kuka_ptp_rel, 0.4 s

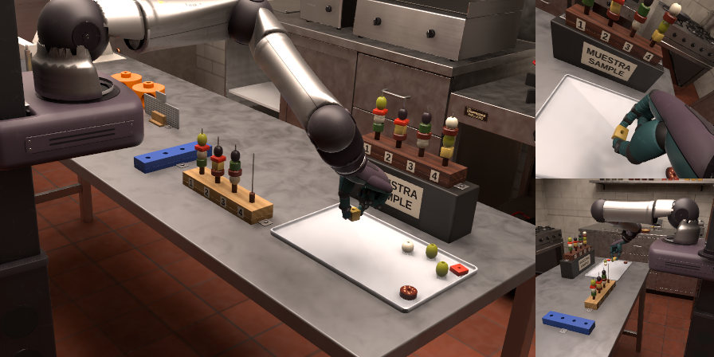R joints -1 91 -71 99 131 87 -98, 481 -272 95, 2 20 -98, 100 -8 1, 7, tips 15 30 124, 15 60 126, 7 44 65, -10 41 57, -21 41 52. Torso joints 859. Base. Camera -319 -1090 657, 54 74 -41, 82 -57 5

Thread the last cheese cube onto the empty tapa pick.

PTP_REL {A1 -11.47, A2 -4.38, A3 -2.30, A4 13.05, A5 -3.75, A6 5.72, A7 -5.76}
GRIP(0.0)
SET_middle({middle_x 0.1, middle_y 1.0, middle_z -1.7})
SET_ring({ring_x -0.7, ring_y 2.5, ring_z -2.3})
SET_little({little_x 0.1, little_y 0.9, little_z -1.2})
SET_torso({t1 -4.2})
